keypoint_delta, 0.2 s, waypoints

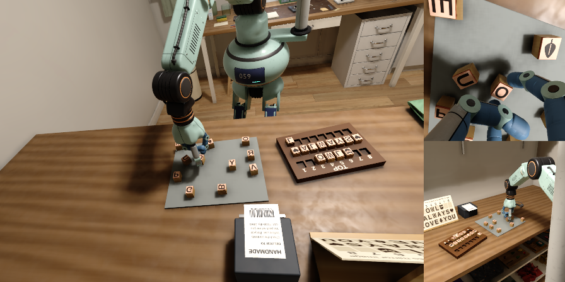R -138 498 470, 1 100 0, 97 -1 -24, 38, tips 0 28 103, 23 13 147, -23 13 147. Camera 1356, -12 68 72, 98 17 0

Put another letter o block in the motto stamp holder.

R500504500495500502504500499t500500499i500500500m500500500
